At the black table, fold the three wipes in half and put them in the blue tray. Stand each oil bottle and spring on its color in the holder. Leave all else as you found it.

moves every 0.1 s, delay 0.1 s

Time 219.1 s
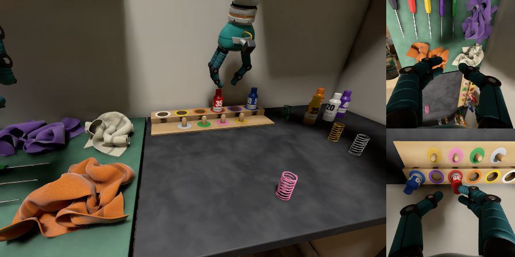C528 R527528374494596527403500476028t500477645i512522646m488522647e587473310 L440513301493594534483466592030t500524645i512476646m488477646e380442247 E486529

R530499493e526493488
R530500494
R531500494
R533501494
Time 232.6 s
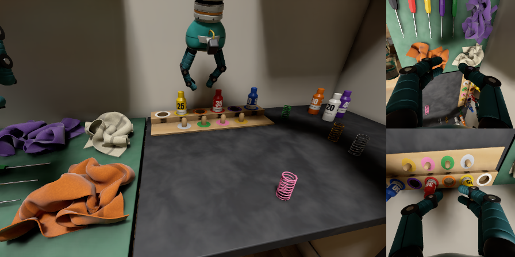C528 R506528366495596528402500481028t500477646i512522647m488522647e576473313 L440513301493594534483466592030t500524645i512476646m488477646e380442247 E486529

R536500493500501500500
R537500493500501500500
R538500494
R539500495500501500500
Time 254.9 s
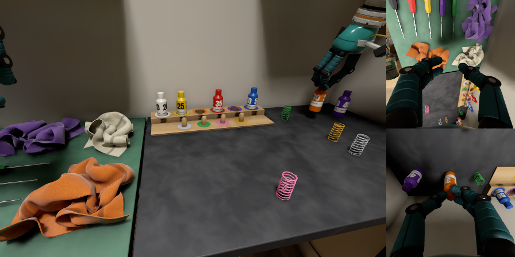C528 R594529371494596527403501476008t500485645i512508646m488513647e622465286 L440513301493594534483466592030t500524645i512476646m488477646e380442247 E486529

R471497477e504494495
R470497480e501497499
R468497485e497499504
R467497491
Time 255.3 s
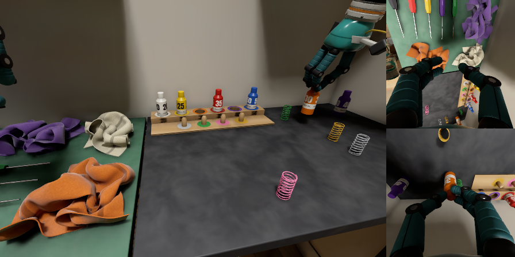C528 R581527362494596527403500476008t500485645i512508646m488513647e624461283 L440513301493594533483466592030t500524645i512476646m488477646e380442247 E486529

R465499493
R464499495
R462498497
R462499497
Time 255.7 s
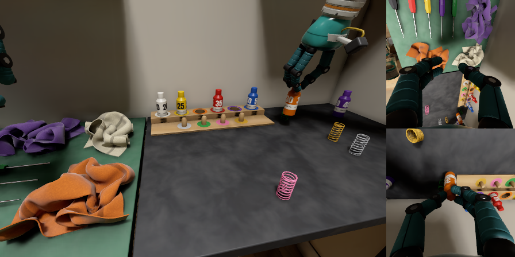C528 R566527359494596527403500476008t500485645i512508646m488513647e621463287 L440513301493594534483466592030t500524645i512476646m488477646e380442247 E486529

R461500497
R461500498
R462499499
R462499500
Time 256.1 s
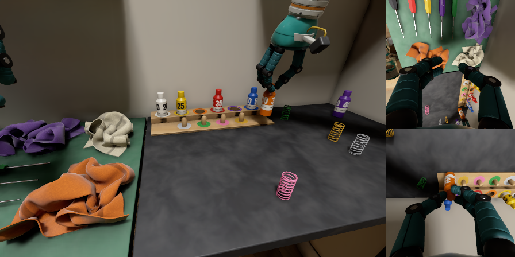C528 R549527358494596527403500476008t500485645i512508646m488513647e613468295 L440513301493594534483466592030t500524645i512476646m488477646e380442247 E486529

R463500500e475505517
R464500500e475503516
R464499502
R464501503
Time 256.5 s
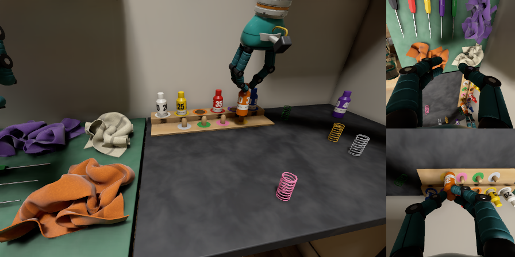C528 R533527358494596527403500476008t500485645i512508646m488513647e602471303 L440513301493594534483466592030t500524645i512476646m488477646e380442247 E486529

R465499506
R469500507
R473500508
R476500510
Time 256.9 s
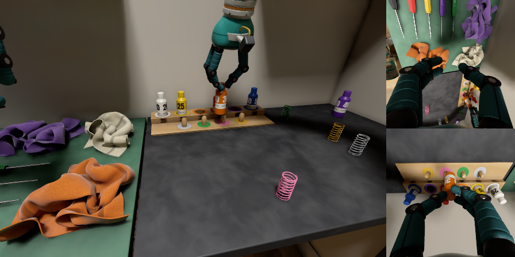C528 R518527361494596527403500476008t500485645i512508646m488513647e589473309 L440513301493594534483466592030t500524645i512476646m488477646e380442247 E486529

R479500514i500498499m500494497
R482502517
R486502517
R490503515
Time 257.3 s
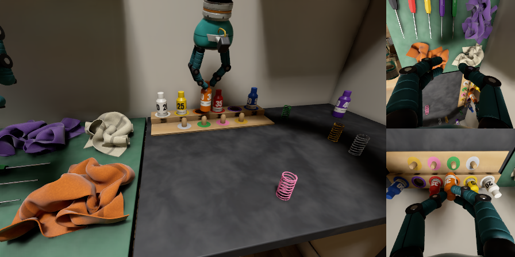C528 R509527367494596527403500476008t500485645i512508646m488513646e578474312 L440513301493594534483466592030t500524645i512476646m488477646e380442247 E486529

R493504513
R495505510
R498505507
R499505505
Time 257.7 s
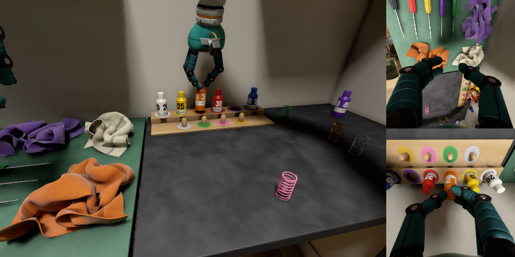C528 R507529372494596527403500476008t500485645i512508646m488513646e572475313 L440513301493594534483466592030t500524645i512476646m488477646e380442247 E486529

R499503503
hold
hold
hold
R501500500499500500500
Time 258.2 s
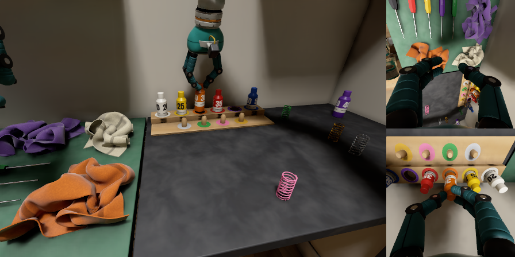C528 R506530373494596527403500476008t500485645i512508646m488513646e570476313 L440513301493594534483466592030t500524645i512476646m488477646e380442247 E486529

R501500501498500500500
R500500501498500499500
R499500501498500499500
R500502500
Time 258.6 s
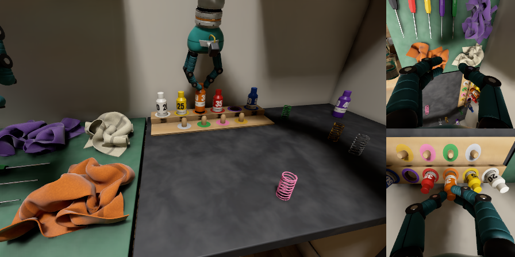C528 R507530374494597525403500476008t500485645i512508646m488513646e569476313 L440513301493594534483466592030t500524645i512476646m488477646e380442247 E486529

R500503500
R500504500
R500505500
R500506500
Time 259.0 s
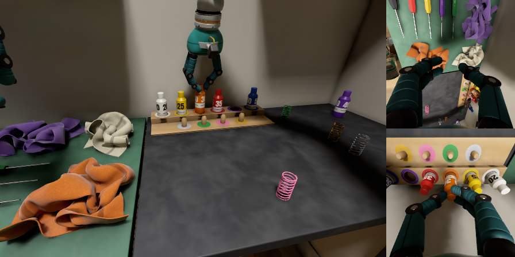C528 R506532374495597524403500476008t500485645i512508646m488513646e569476313 L440513301493594534483466592030t500524645i512476646m488477646e380442247 E486529

R500506500
R500505500
R500505500
R500504500
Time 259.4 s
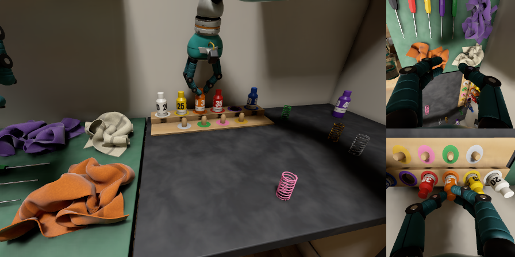C528 R506534374495597524403500476008t500485645i512508646m488513646e568477313 L440513301493594534483466592030t500524645i512476646m488477646e380442247 E486529

R500503500
hold
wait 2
R500501500t500503499i500499500m500497499
Rt500499500i500499500m500499500
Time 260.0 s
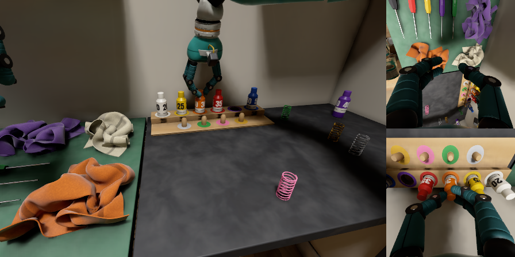C528 R506535374495597524403500476008t500485645i512508646m488513646e568478313 L440513301493594534483466592030t500524645i512476646m488477646e380442247 E486529

Rt500498500i500502500m500501500
Rt500497500i500503500m500503500
Rt500497500i500505500m500504500
Rt500493500i500512500m500508500
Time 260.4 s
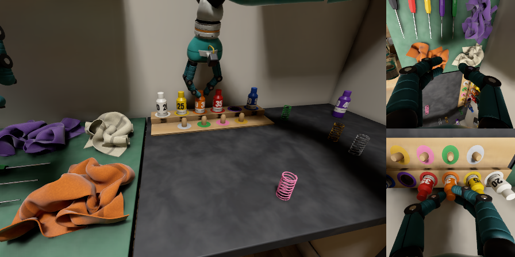C528 R506536374495597524403500476013t500483645i512510646m488515646e568478313 L440513301493594534483466592030t500524645i512476646m488477646e380442247 E486529

Rt500495500
Rm500504500
hold
hold
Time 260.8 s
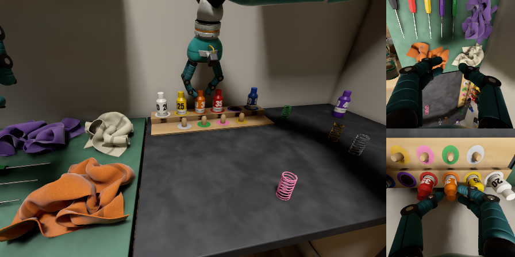C528 R506536374495597524403500476027t500477645i512521646m488521646e568478313 L440513301493594534483466592030t500524645i512476646m488477646e380442247 E486529

R500497500i500501500
R500493500
R500491500
R500491500
R501491499
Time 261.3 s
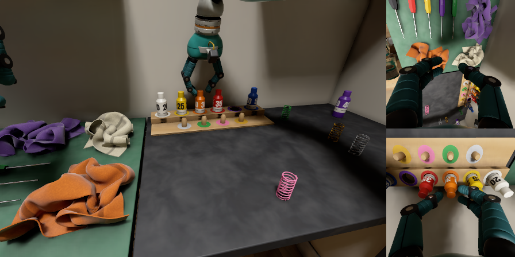C528 R506533374495597524403500476027t500477645i512522646m488521646e569477313 L440513301493594534483466592030t500524645i512476646m488477646e380442247 E486529

R502491498
R510491493500501500500
R518492488501502500500e526493497
R526494487
